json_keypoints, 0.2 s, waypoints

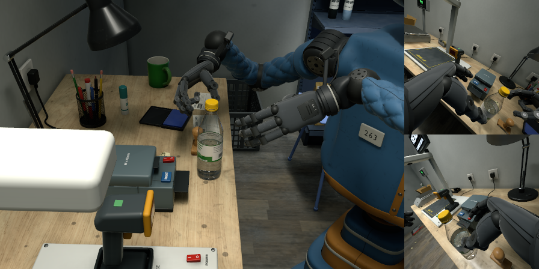R 419 -387 170, 34 74 -58, 91 -41 0, 52, tips 17 12 123, 27 81 124, 6 82 124, -13 40 67. L 432 -200 222, 6 -82 -57, -100 -8 1, 94, tips 17 9 123, 29 -101 125, 6 -102 125, -17 -101 121. Camera 1076 268 673, -60 -60 -53, -72 70 2
{"right": {"points": [378.1, -476.6, 239.3, 385.6, -372.4, 170.1, 451.5, -402.1, 170.3], "thumb": [16.8, 12.5, 123.4], "index": [26.7, 81.2, 124.4], "middle": [5.6, 81.5, 124.1], "ring": [-13.1, 40.4, 66.5]}, "left": {"points": [425.5, -101.7, 290.6, 375.7, -204.1, 222.1, 489.2, -195.6, 221.5], "thumb": [16.8, 8.6, 123.0], "index": [28.6, -101.1, 124.6], "middle": [5.6, -102.1, 125.0], "ring": [-17.5, -101.3, 120.8]}}

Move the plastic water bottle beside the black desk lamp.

{"right": {"points": [378.3, -476.5, 238.5, 385.2, -372.2, 169.2, 451.5, -402.0, 169.2], "thumb": [17.0, 12.6, 123.4], "index": [26.7, 82.0, 124.1], "middle": [5.6, 81.9, 124.2], "ring": [-13.3, 40.3, 66.0]}, "left": {"points": [424.8, -89.6, 300.4, 374.8, -191.7, 231.6, 488.4, -183.3, 231.0], "thumb": [16.6, 8.8, 123.0], "index": [29.0, -101.1, 124.6], "middle": [5.6, -101.9, 125.0], "ring": [-17.9, -101.4, 120.8]}}
